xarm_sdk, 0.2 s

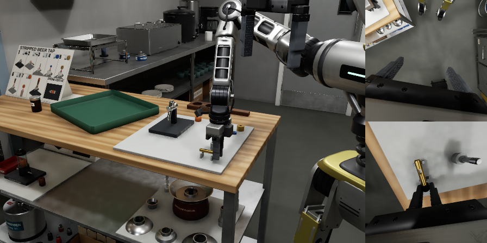R 236 -377 886, 0 1 -100, -83 -56 -1, 18. L 404 7 1301, 0 0 -100, 0 100 0, 110. Base. Camera 810 452 1406, -43 -82 -37, -88 47 0
right.set_servo_cartesian([236.0, -376.7, 886.3, -179.7, 0.5, -55.8])
right.set_gripper_position(137)
left.set_servo_cartesian([404.0, 7.0, 1300.5, -180.0, 0.0, -179.9])
left.set_gripper_position(850)
base.move(0.0, 0.0, 0.0)

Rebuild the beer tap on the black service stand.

right.set_servo_cartesian([234.8, -380.9, 919.2, -179.7, 0.5, -52.6])
right.set_gripper_position(0)
left.set_servo_cartesian([403.9, 7.5, 1300.6, -179.9, 0.0, -179.9])
